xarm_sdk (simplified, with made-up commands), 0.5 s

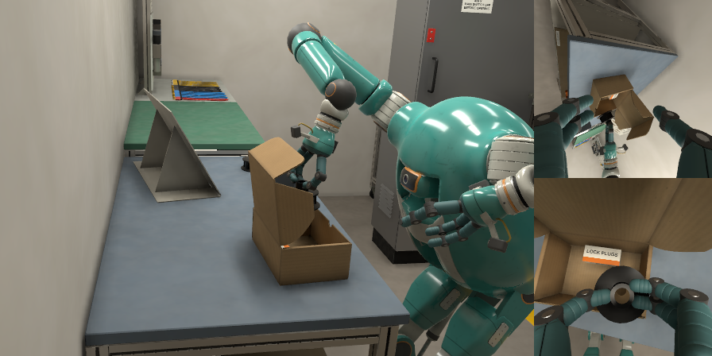R 441 -56 153, 39 3 -92, 11 -99 1, 21, tips 0 -21 129, 12 16 131, -12 17 131. L 367 316 193, 54 -62 -57, 83 26 50, 82, tips 0 51 146, 12 -48 147, -12 -49 147. Base. Camera 954 1054 566, -34 -89 -31, -94 34 5
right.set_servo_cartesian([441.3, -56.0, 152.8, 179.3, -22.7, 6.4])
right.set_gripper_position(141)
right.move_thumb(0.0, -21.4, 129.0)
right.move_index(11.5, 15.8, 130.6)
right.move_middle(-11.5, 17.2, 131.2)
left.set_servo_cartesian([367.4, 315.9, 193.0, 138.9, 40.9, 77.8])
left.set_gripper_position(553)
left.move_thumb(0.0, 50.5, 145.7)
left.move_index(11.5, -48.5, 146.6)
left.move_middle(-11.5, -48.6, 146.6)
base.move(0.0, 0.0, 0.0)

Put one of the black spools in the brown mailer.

right.set_servo_cartesian([451.5, 53.7, 149.1, 179.6, -28.6, 0.3])
right.set_gripper_position(43)
right.move_thumb(0.0, -12.7, 125.2)
right.move_index(11.5, 9.1, 127.8)
right.move_middle(-11.5, 7.9, 126.6)
left.set_servo_cartesian([367.7, 316.3, 193.6, 138.8, 40.9, 77.8])
left.set_gripper_position(550)
left.move_thumb(0.0, 50.8, 145.5)
left.move_index(11.5, -48.8, 146.6)
left.move_middle(-11.5, -48.1, 146.5)
